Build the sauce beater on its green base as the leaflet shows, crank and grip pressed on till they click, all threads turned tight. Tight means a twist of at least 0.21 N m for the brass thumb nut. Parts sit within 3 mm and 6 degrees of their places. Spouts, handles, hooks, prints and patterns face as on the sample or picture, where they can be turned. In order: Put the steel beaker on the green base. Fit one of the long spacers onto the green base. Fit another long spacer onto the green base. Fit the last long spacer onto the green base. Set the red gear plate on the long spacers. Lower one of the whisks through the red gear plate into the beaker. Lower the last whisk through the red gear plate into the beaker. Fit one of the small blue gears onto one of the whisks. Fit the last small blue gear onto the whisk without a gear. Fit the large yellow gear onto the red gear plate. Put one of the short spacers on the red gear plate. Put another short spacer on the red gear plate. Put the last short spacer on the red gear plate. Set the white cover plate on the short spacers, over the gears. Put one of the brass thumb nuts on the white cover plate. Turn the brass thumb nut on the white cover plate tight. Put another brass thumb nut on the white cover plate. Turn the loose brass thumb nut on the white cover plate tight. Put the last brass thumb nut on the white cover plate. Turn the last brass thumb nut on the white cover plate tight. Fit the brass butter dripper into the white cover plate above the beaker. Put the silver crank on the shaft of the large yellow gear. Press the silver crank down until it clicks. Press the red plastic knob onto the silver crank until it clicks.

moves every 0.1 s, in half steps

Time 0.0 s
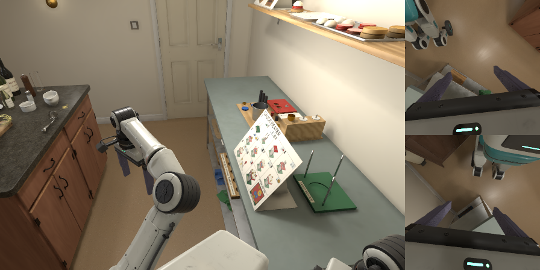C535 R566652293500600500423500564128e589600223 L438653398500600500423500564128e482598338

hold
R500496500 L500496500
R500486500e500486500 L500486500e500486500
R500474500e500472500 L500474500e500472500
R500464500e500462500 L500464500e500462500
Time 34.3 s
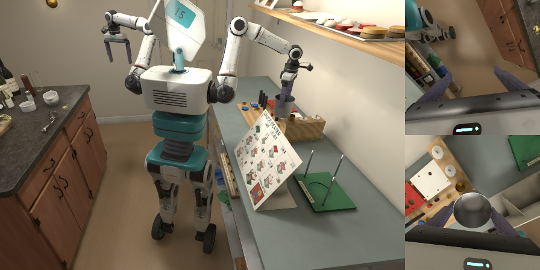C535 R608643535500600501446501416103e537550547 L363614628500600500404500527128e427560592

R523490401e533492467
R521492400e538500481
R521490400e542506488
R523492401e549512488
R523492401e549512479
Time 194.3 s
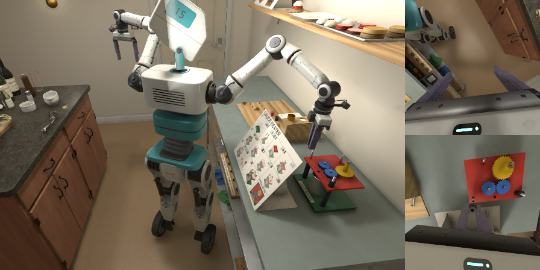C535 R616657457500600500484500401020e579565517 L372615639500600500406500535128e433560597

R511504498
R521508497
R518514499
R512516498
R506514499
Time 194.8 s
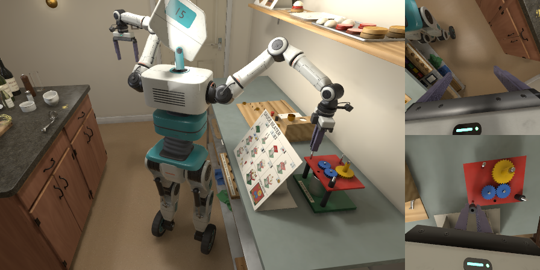C535 R619659456500600500484500401020e581567515 L372615639500600500406500535128e433560597

R502510500
hold
hold
hold
R500510500
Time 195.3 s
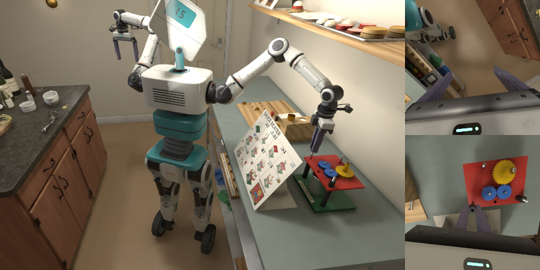C535 R620661456500600500484500401020e581567515 L372615639500600500406500535128e433560597

R500522500
R500526500
R500522500
R500514500
hold
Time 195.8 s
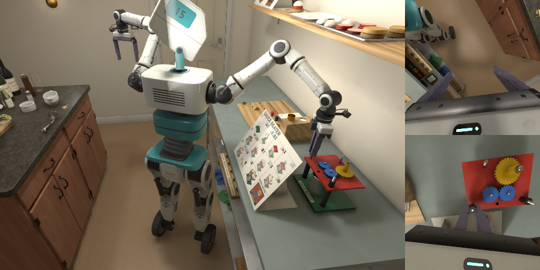C535 R620666456500600500484500401020e583569514 L372615639500600500406500535128e433560597

hold
hold
R500512500
R500526500
R500528500
R500522500
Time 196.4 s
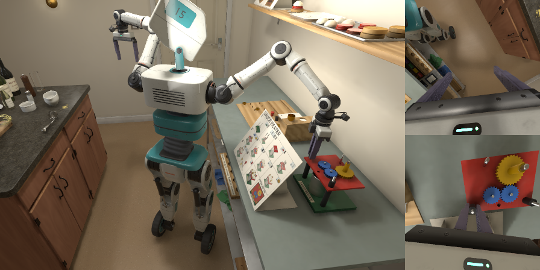C535 R620671456500600500484500401020e584570513 L372615639500600500406500535128e433560597

R500512500
hold
hold
R500500500500500500512
hold
hold
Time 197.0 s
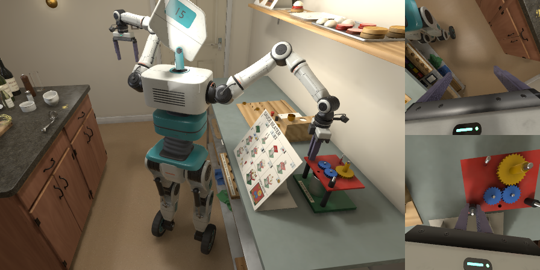C535 R620672456500600500484500401028e584571513 L372615639500600500406500535128e433560597

hold
hold
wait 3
R500486500500500500504
R500468500
R501448506
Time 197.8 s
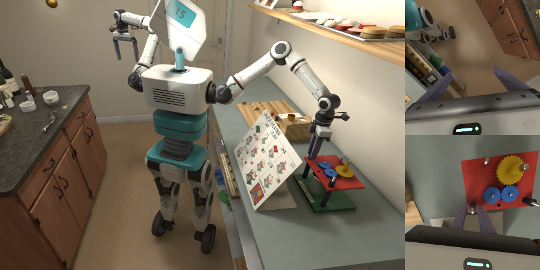C535 R620669456500600500484500401037e583570514 L372615639500600500406500535128e433560597

R499438518
R501450545
R500472571
R501490589
R502500600
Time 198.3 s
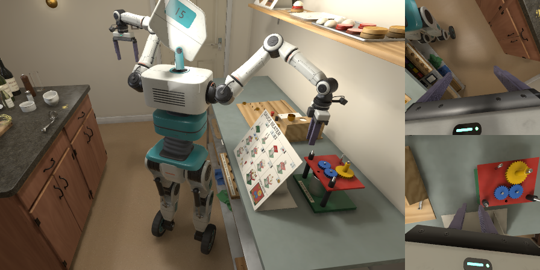C535 R620658471500600500484500401036e576565527 L372615639500600500406500535128e433560597

R503504604
R503506602
R501506602
R501504602
R501504602
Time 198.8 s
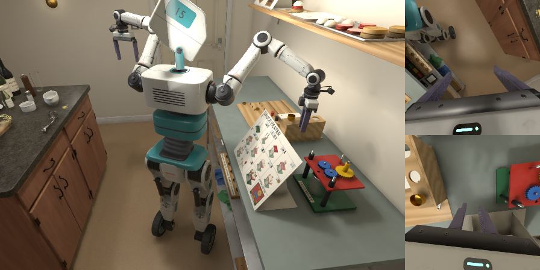C535 R620659499500600499484499401036e567566546 L372615639500600500406500535128e433560597

R501504602
R503504604
R503504604e462512542
R503504602
R502504600
